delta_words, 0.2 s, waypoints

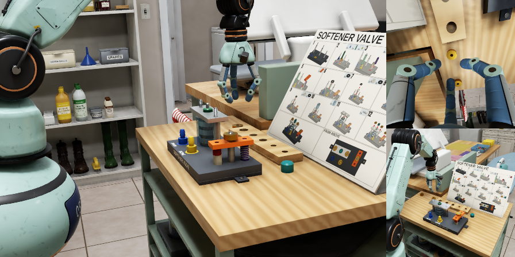R 109 243 1196, 0 100 0, -92 0 39, 41, tips 0 -28 147, 25 14 146, -25 15 147. Base. Camera 340, -1 26 96, 100 5 0

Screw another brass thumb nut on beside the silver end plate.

R down 40 near 1 tipaway 0 open 1t500499500i500500500m500500500 B500500500
